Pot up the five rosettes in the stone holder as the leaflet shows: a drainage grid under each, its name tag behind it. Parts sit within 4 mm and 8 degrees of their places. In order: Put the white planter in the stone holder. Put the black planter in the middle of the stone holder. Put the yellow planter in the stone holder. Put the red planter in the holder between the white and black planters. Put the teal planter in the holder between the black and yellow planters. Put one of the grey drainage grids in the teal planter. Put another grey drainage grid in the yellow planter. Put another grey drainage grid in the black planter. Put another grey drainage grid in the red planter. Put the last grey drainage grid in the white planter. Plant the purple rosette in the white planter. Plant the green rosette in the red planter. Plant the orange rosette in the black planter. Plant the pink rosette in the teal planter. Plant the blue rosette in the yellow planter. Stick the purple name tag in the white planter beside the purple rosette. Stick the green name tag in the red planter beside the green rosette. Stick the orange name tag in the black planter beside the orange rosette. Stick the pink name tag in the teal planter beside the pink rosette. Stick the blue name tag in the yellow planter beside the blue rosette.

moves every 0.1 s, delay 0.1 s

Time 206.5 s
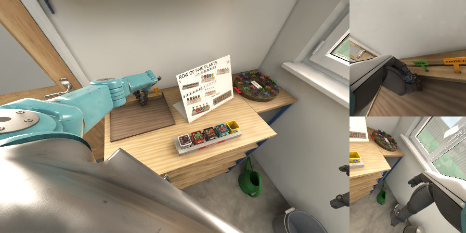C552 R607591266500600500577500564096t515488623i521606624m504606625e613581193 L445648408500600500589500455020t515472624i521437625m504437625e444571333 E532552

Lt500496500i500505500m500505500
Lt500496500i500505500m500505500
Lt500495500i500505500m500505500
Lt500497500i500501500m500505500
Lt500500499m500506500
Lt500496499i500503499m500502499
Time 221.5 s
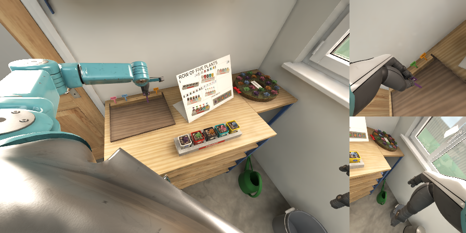C552 R607590266500600500577500564096t515488623i521606624m504606625e613581194 L464619383500600501536501407000t515461624i522450625m504447625e409554328 E532552

L538500460
L538501460499499500500
L538501460500498500500
L538500460e535514510
L537500461500499501500
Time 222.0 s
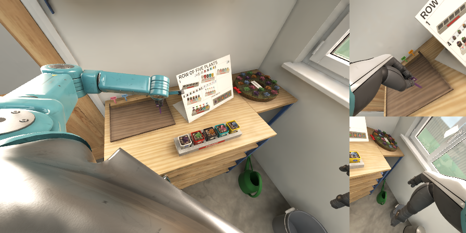C552 R607590266500600500577500564096t515488623i521606624m504606625e613581193 L484619361500600502539502408000t515461624i522450625m504447625e424561333 E532552

L537500461500499501500
L538501460e546513506
L538501461499499500500e550500508
L536501463e552488509
L527503472500499500500e542488505
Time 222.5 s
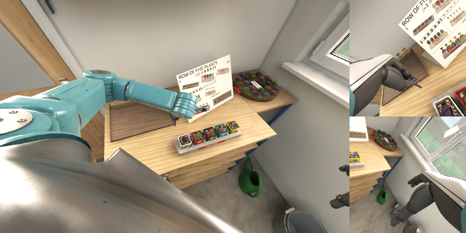C552 R607590266500600500577500564096t515488623i521606624m504606625e613581193 L504619340500600502541502409000t515461624i522450625m504447625e448564337 E532552

L517505482t503485494e528494501
L509505490e516497500
L504503495e508497501
Le503497501
hold
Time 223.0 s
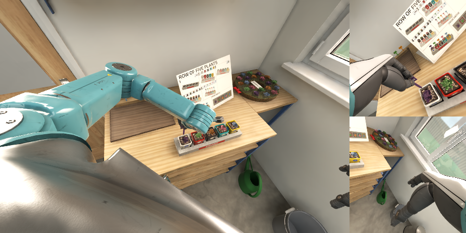C552 R607590266500600500577500564096t515488623i521606624m504606625e613581194 L511621333500600503541502409000t516461624i522450625m504447625e457561337 E532552

hold
hold
hold
L500507501499499500500e502498500
L500514501499498500500e504497500
L501515501499498500500e504499500
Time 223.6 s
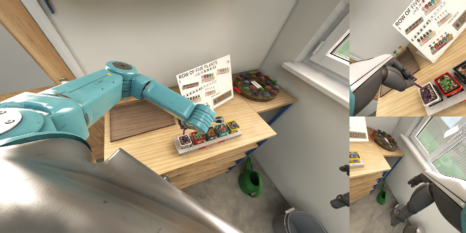C552 R607590266500600500577500564096t515488623i521606624m504606625e613581193 L511623333500600502542502409000t516461624i522450625m504447625e458560337 E532552

L501512500
L500509500
L500507500
L500506500
L500505499
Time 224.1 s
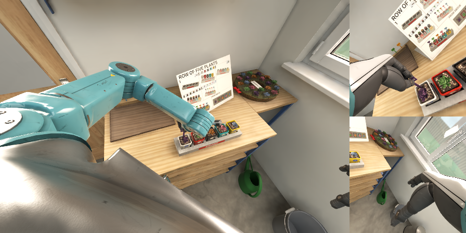C552 R607590266500600500577500564096t515488623i521606624m504606625e613581194 L511628333500600501543501410000t516461624i522450625m504447625e458562337 E532552

L500503500
hold
hold
hold
L500506500
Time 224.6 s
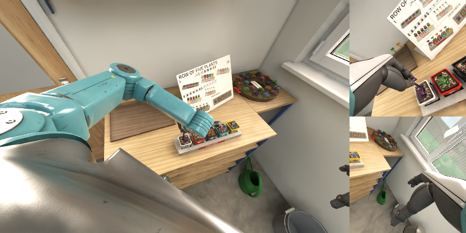C552 R607590266500600500577500564096t515488623i521606624m504606625e613581194 L511629333500600501543501410000t516461624i522450626m504447625e458562337 E532552

L500511500
L500512499i497511495
L500508500
L500505500
hold
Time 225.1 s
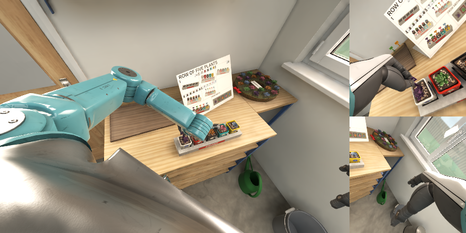C552 R607590266500600500577500564096t515488623i521606624m504606625e613581194 L511634333500600501543501410000t515461624i519450625m504448625e459565336 E532552

hold
Lt502489496i501508497m501503499
Lt501496499i501503499m500501500
Lt500501500i500499500m500499500
Lt500501500i499499500
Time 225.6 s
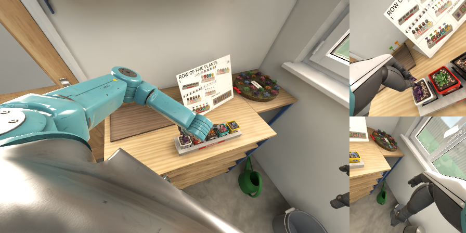C552 R607590266500600500577500564096t515488623i521606624m504606625e613581194 L511634333500600501543501410000t515462624i520449626m504447625e459565336 E532552

Lt500502500i499498500m500498500
Lt500502500i499498500m500497500
Lt500506500i499492500m500494500
Lt501508500i500486501m500491500
Lt501505500i502490500
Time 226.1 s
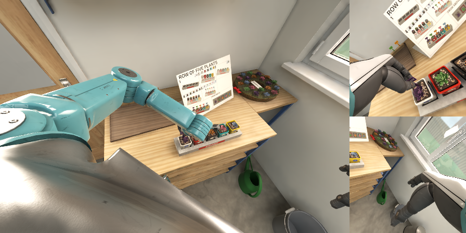C552 R607590266500600500577500564096t515488623i521606624m504606625e613581193 L511634333500600501543501410013t515468624i518441626m504440625e459565336 E532552

hold
Lt500501500
hold
L500497500
L500485500
L498473502e495484506
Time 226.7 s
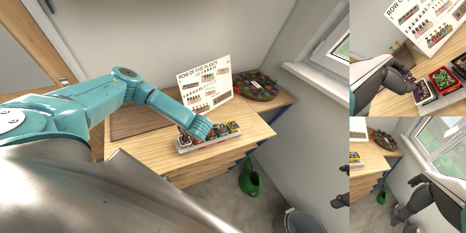C552 R607590266500600500577500564096t515488623i521606624m504606625e613581193 L511633333500600501543501410020t515471624i521436626m504436625e458564336 E532552

L491467512500501499500e485477509
L483467524
L476478535500501499500
L471491542501501499500
L469498544501502499500
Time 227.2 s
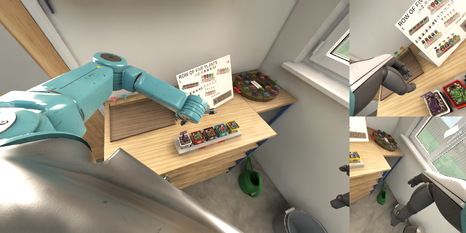C552 R607590266500600500577500564096t515488623i521606624m504606625e613581193 L503619344501600501542501409020t515471624i521436626m504436625e443553339 E532552

L469499544501502498500e459486496
L469500544e462487494
L468500544500501499500e465491492
L469500544501502498500e468492491
L469500544501502498500e472492491
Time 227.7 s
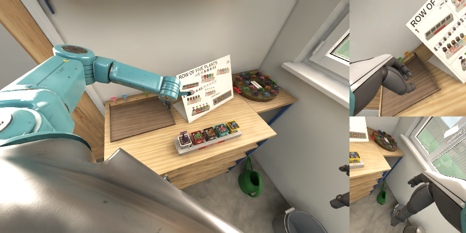C552 R607590266500600500577500564096t515488623i521606624m504606625e613581193 L487619368504600502539500408020t515471624i521436626m504436625e424548336 E532552

L469500544501502498500e479494492
L468500544501502498500
L468499544
L469500544501501498500
L470500544501502498500
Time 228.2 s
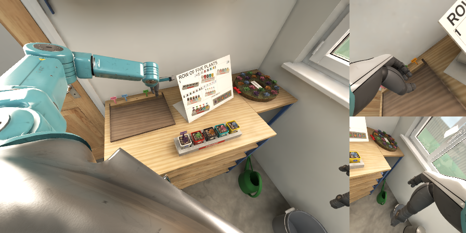C552 R607591266500600500577500564096t515488623i521606624m504606625e613581193 L470619392507600502536500407020t515471624i521436626m504436625e415546333 E532552

L469500544501502498500
L469502544
L470505543501501499500e510502504
L475517537501501499500e517508507
L481527529501501499500e521514506
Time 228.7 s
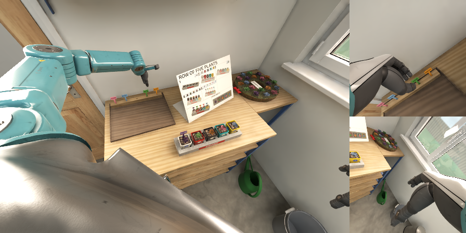C552 R607590266500600500577500564096t515488623i521606624m504606625e613581193 L454620415510599503534499406020t515471624i521436626m504436625e419548334 E532552

L490531515501501499500
L497526505
L501517500
L501508500
L501504500
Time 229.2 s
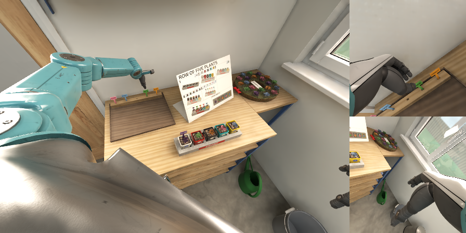C552 R607590266500600500577500564096t515488623i521606624m504606625e613581193 L450632421511599504532500405020t515471624i521436626m504436625e425554335 E532552

hold
hold
hold
L500512499
L500523499500501500500
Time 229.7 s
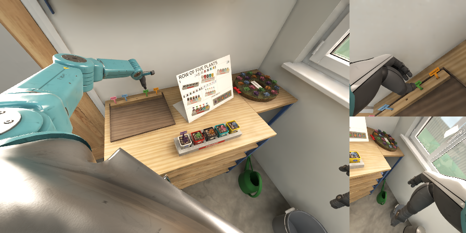C552 R607590266500600500577500564096t515488623i521606624m504606625e613581193 L450635421511599504533500405020t515471624i521436626m504436625e426555335 E532552

L501525500
L500518501
L500510500
hold
hold
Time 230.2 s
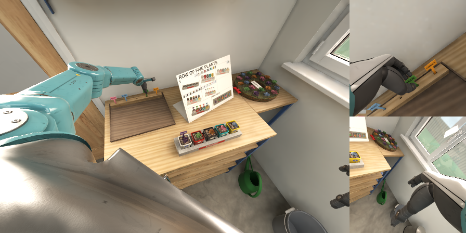C552 R607590266500600500577500564096t515488623i521606624m504606625e613581193 L450643421511599504532500405020t515471624i521436626m504436625e430560335 E532552

hold
Lt500496500i501506500m500504500
hold
Lt500496500i500506499m500504500
Lt500497500i500506499m500504500
Lt500497500i500505500m500504500
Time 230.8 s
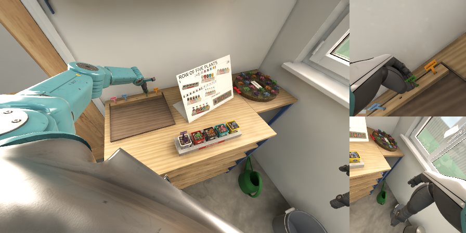C552 R607590266500600500577500564096t515488623i521606624m504606625e613581193 L450643421511599504532500405010t515466624i521443625m504441625e430560335 E532552

Lt500497500m500505500
Lt500496500i500504500m500505500
Li500504500m500505500
Lt500496500m500504500
Lt500499500i500501500m501500500
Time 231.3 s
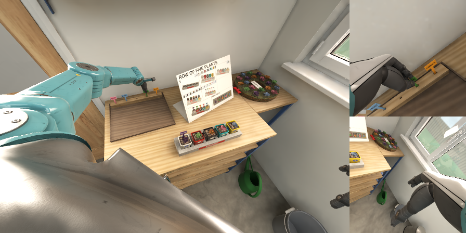C552 R607591266500600500577500564096t515488623i521606624m504606625e613581193 L450643421511599504532500405000t515463624i522448626m504448625e430560335 E532552

Lt500494498i499504498m500501499
Lt501488496i499508497m500503498
Lt501485494i499510495m500505497
Li499509496
Lt502486495i499510496m501506498
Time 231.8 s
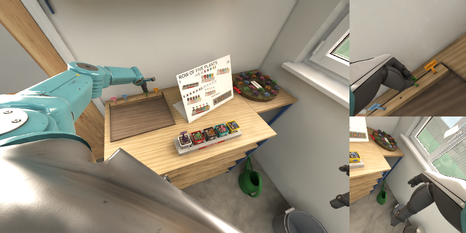C552 R607591266500600500577500564096t515488623i521606624m504606625e613581193 L450643421511599504532500405000t515460624i521449625m504448625e430560335 E532552

hold
hold
hold
L500491500
L500482500
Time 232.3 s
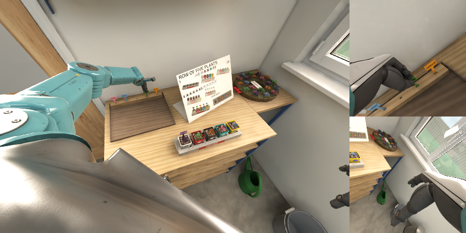C552 R607591266500600500577500564096t515488623i521606624m504606625e613581193 L450641421511599504532500405000t516461624i522450625m505449625e429560335 E532552

L500476500
L501471499
L505463494501499500500e480477499
L512458487e478474497
L522467476
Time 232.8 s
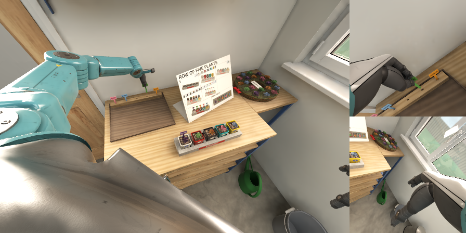C552 R607590266500600500577500564096t515488623i521606624m504606625e613581193 L452624418511599505533501405000t516461624i522450625m505449625e420549334 E532552

L532480466500500500500
L537491461501499500500
L538498460
L538501460500499501500e506500503
L539501460e511501505
